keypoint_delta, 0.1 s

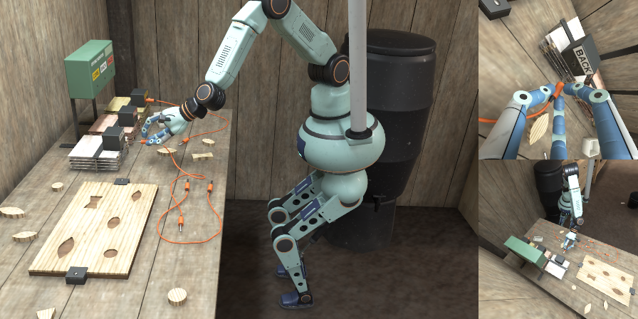R -268 624 1306, -78 62 7, -24 -40 88, 14, tips 0 -14 149, 15 9 147, -12 8 150. Base. Camera 1529, 2 47 88, 100 -3 0

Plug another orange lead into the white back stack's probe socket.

R484502499494490511501501486t500505498i500500500m506492496 B500500500
